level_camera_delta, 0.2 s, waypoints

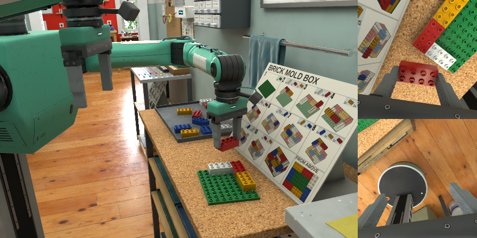R -167 145 584, 0 100 0, -18 0 -98, 110. L 121 368 841, -1 100 1, -83 0 -56, 62. Base. Camera 451, -2 33 94, 100 5 0

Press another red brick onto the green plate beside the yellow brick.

R500500500 L510500444499513500490 B500500500
